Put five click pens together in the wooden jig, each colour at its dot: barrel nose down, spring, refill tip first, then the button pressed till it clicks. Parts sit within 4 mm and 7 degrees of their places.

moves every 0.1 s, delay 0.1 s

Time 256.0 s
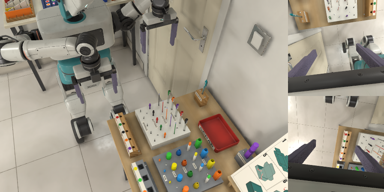C552 R454693403500600500592500538128e380638407 L516679462500600500408500462128e536633531

hold
B500500503
B501500511
B502500522
B503500532
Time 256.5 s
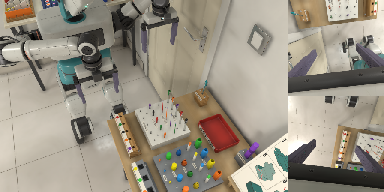C552 R456693404500600500592500540128e381638407 L517679464500600500409500460128e535633533

L501500501 B504500542
R501500501 B504500551
B505500559
B505501566
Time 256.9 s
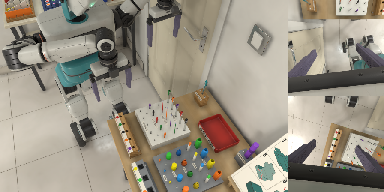C552 R471693409500600500585500553128e395638402 L522679477500600500415500447128e532633547

B506501571
R501500500 L500500501 B506500574
B506500577
B506501578
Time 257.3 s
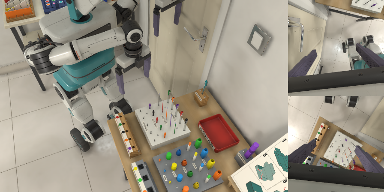C552 R493693422500600500571500570128e419638398 L527679500500600500429500430128e521633569

B507501577
B507500574
B506500570
B505500565
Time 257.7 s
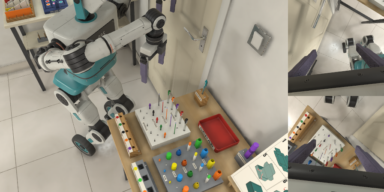C552 R512693440500600500553500585128e446638400 L527679524500600500447500415128e505633590

B504500558
B504500550
L500500499 B504500542
R500500499 B503500532
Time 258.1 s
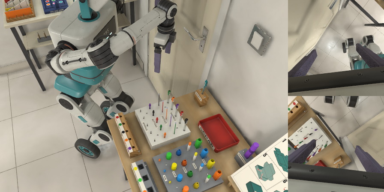C552 R522693455500600500538500593128e465638405 L523679541500600500462500407128e489633603

B502501521
R499500499 B501501511
R499500499 L500500499
hold
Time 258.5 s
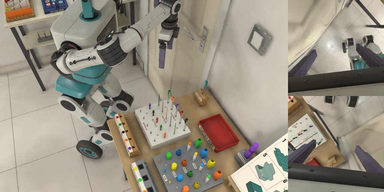C552 R525693461500600500532500595128e473638408 L522680546500600500468500405128e483633607

hold
hold
R500501500500501500460
R501504496500504500460
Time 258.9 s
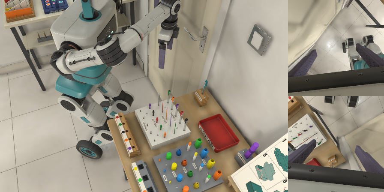C552 R525693461500600500533500595128e473638408 L522679546500600500468500405128e483633607

R502509491500508500460
R503514486500513500500
R504517483500517500460
R504521481500518500460
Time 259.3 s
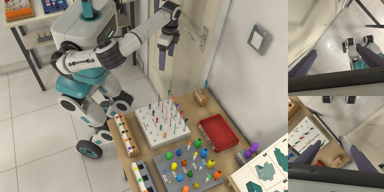C552 R526698456500600500547500588088e472639405 L522679546500600500468500405128e483633607

R505523478500518500460
R505523477500518500462
R505523478500518500500
R504521480500518500500
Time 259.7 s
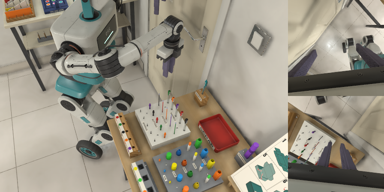C552 R528708447500600500570500572027e471643399 L522679546500600500468500405128e483633607

R504519482500518500500e496503492
R504515484500519500500
R503513487500518500500
R502511490500514500500
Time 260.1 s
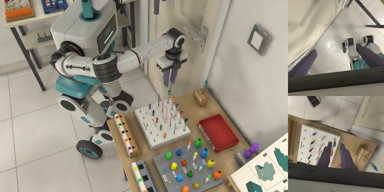C552 R530716439500600500587500549027e469645395 L522679546500600500468500405128e483633607

R501508492499510500500
R501504496
R501501500500501500500
hold
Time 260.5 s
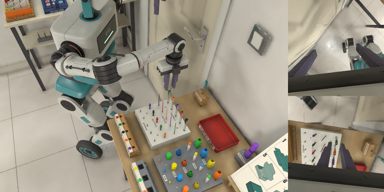C552 R530719436500600500592500538027e469647394 L522679546500600500468500405128e483633607

hold
R500507500
R500515500
R500520500
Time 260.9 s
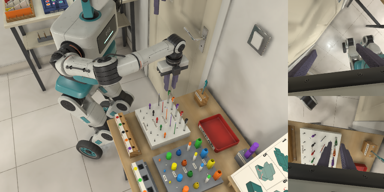C552 R531721437500600500592500538027e469647394 L522679546500600500468500405128e483633607

R500521500
R500519500
R500514499
R500507500
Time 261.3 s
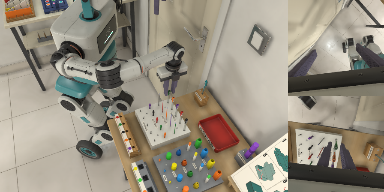C552 R531729436499600500592501538027e471651393 L522679546500600500468500405128e483633607

hold
hold
R500500500500501500473
hold
hold
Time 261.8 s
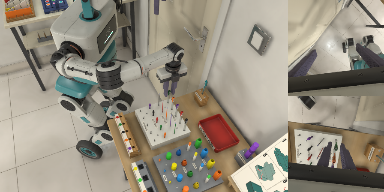C552 R531731436500600500593500538027e471652393 L522679546500600500468500405128e483633607

hold
hold
hold
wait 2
R500491500500503500500
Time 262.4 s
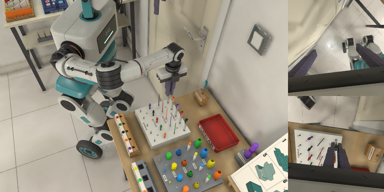C552 R531731436500600500593500537009e471652393 L522679546500600500468500405128e483633607

R500480500500508500500
R500468500500513500500e494482505
R500459500500517500500
R499454500500519500500
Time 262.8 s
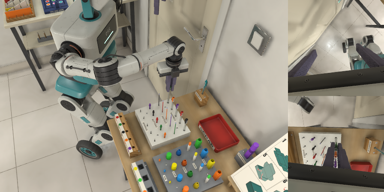C552 R531720436500600500597500523009e469648394 L522679546500600500468500405128e483633607

R498453499500519500500
R493454496499518500500
R486458492500518500500
R475470484500518500500e474483488
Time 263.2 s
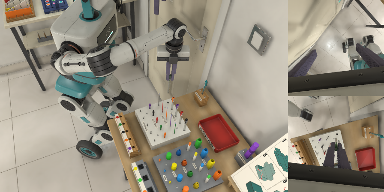C552 R528700435500600500600500494009e465639396 L522680546500600500468500405128e483633607

R465485478500518500500e466487479
R460494475500519501500
R459499474500519501500
R459500475500518501500
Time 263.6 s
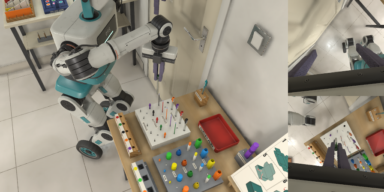C552 R513693425501600500594499466009e451633388 L522679546500600500468500405128e483633607

R458500475500518501500
R458500474500518501500e458506479
R459501474500518501500
R459501475500519501500
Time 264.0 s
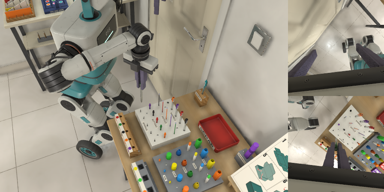C552 R495693414501600500581499441009e433635377 L522679546500600500468500405128e483633607

R460504475500519501500
R465516478500518501500
R473529483499518501500
R485535490499518501500
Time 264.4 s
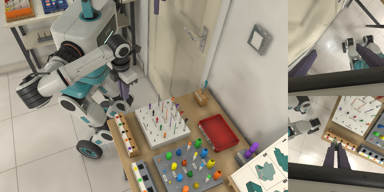C552 R478698404501600501561500421009e415645369 L522679546500600500468500405128e483633607

R494535496500518500500
R498530499500515500500
R500523500500510500500
R501512500500505500500
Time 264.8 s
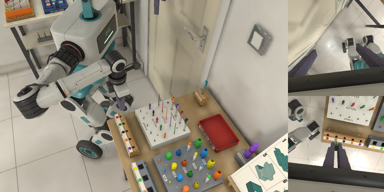C552 R476712402500600500540500408009e411653365 L522679546500600500468500405128e483633607

hold
hold
R500509500
R500520500
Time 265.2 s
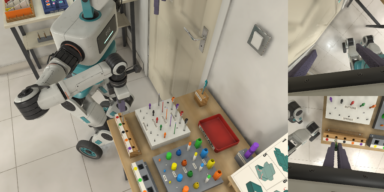C552 R476715402500600500538500407009e411654365 L522679546500600500468500405128e483633607

R500526499
R500528499e503517496
R500524500
R500517500
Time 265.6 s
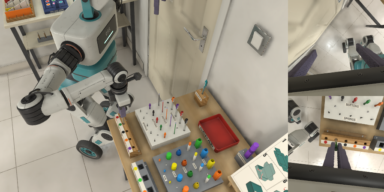C552 R476726402500600500538500407009e411659363 L522680546500600500468500405128e483633607

R500508500
hold
R500500500
R500500500
R500500500500500500518
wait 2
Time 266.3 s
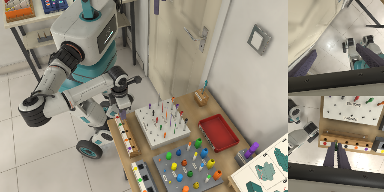C552 R476730402500600500538500407009e412661363 L522679546500600500468500405128e483633607

hold
hold
hold
hold
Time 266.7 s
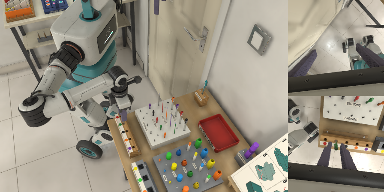C552 R476729402500600500538500407027e412661363 L522679546500600500468500405128e483633607

hold
R500493500500496500500
R501485500500491500500
R503479502500487500500
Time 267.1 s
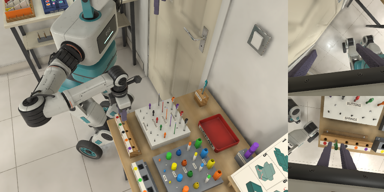C552 R476728402500600500540500408027e412661363 L522679546500600500468500405128e483633607

R508477503500484500500
R519482507500482500500
R528491512500481500500
R533497514500481501500
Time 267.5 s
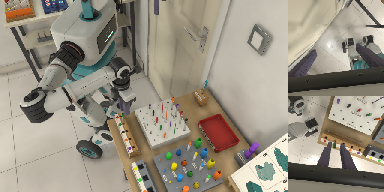C552 R480719404500600500560500420027e416656364 L521679546500600500468500405128e483633607

R534500513500482500500e536483512
R534501513500482499500
R534500514500482499500
R534500514500481500500
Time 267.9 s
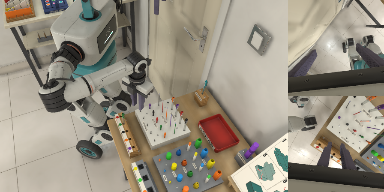C552 R495719410500600500580500440027e432649369 L522679546500600500468500405128e483633607

R534500514500481500500
R534500514500482499500
R534500513500482499500
R534500513500482499500
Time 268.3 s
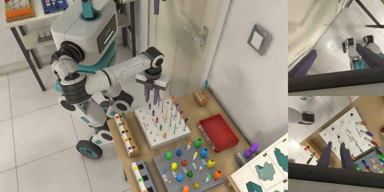C552 R510719416499600500594501466027e448647376 L522679546500600500468500405128e483633607

R534500513500482499500e528500519
R534501514501481499500e528501521
R533504513500481499500
R528510511500482499500
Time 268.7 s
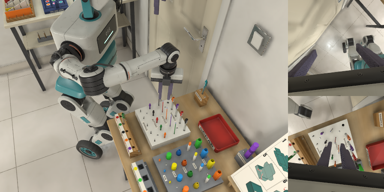C552 R525719422499600500600501494027e461648384 L522679546500600500468500405128e483633607

R521515508500482500500
R512519505500481500500
R505520502500482499500
R501517500500486499500
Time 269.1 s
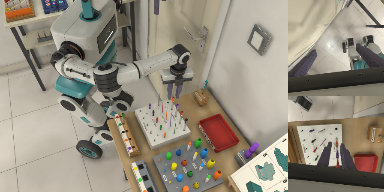C552 R535725426499600500598501522027e469653390 L522679546500600500468500405128e483633607

R500512500500490499500
R500506499500495500500
R500502500
R500501500500500500500
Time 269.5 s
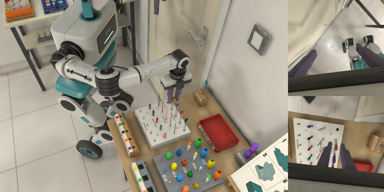C552 R535731426500600500593500538027e470656389 L522679546500600500468500405128e483633607

hold
R500500500500500500473
hold
hold
hold
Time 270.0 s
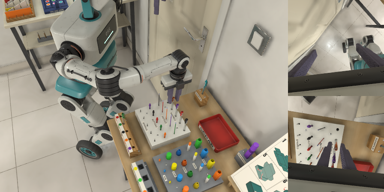C552 R535731426500600500593500538027e470656389 L522679546500600500468500405128e483633607

hold
hold
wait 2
R500490500500504500500
R500479500500509500500
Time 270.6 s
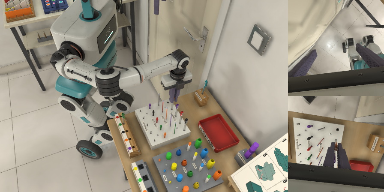C552 R535731426500600500593500538009e470656389 L522679546500600500468500405128e483633607

R500466500500513500500
R500458500500517500500
R499453500500518500500e495476509
R498452499500518500500e494475510
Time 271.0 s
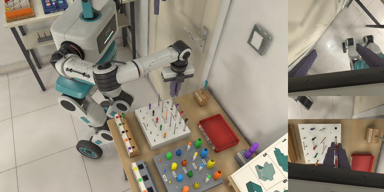C552 R535717426500600500598500519009e469650391 L522679546500600500468500405128e483633607

R493453494500519500500
R485458487500519500500
R475472478500518500500
R467487472500518500500
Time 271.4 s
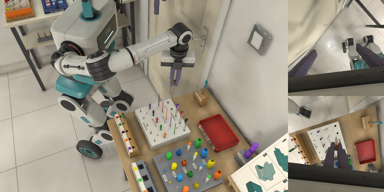C552 R532697423500600500600500490009e464641392 L522680546500600500468500405128e483633607

R464496468500518501500
R463499467500518501500
R462500467500518501500e461502476
R462500467500519501500e460503479
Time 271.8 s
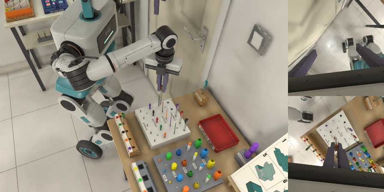C552 R516693410501600500593500463009e448640380 L522680546500600500468500405128e483633607

R463500468500519501500
R463500468500518501500
R463501467499518501500
R463503468499518500500
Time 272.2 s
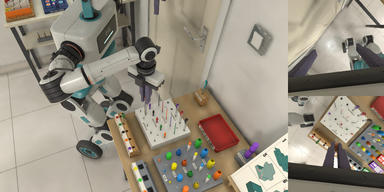C552 R500693395500600500579500438009e430643371 L522680546500600500468500405128e483633607

R468515473500518500500
R474528479500518501500
R485535487500518501500e481518493
R494536494500518501500
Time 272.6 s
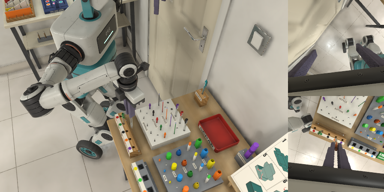C552 R485700383501600500559500419009e415653365 L522679546500600500468500405128e483633607

R499531498500515500500
R500524500500510500500
R500513501500505500500
hold
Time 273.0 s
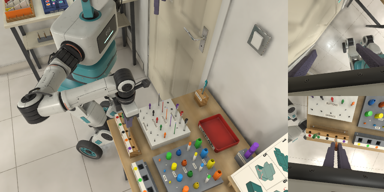C552 R484713382500600500539500408009e412658363 L522679546500600500468500405128e483633607

R501500500
hold
hold
hold
